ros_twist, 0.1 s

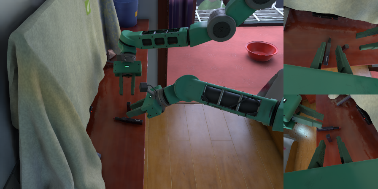R 474 -206 56, 14 83 -54, 98 -17 0, 34. L 471 -111 52, 76 -31 -57, -38 -93 0, 31. Base. Camera 494 571 664, -8 -78 -62, -99 13 -4

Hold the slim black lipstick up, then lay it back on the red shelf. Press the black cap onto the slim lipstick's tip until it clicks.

right_twist: {linear: {x: -0.014, y: 0.055, z: -0.057}, angular: {x: 0.00, y: -0.01, z: -0.08}}
right_gripper: {position: 0.034}
left_twist: {linear: {x: 0.003, y: -0.002, z: -0.051}, angular: {x: 0.00, y: 0.00, z: 0.00}}
left_gripper: {position: 0.031}
cmd_vel: {linear: {x: 0.000, y: 0.000}, angular: {z: 0.00}}
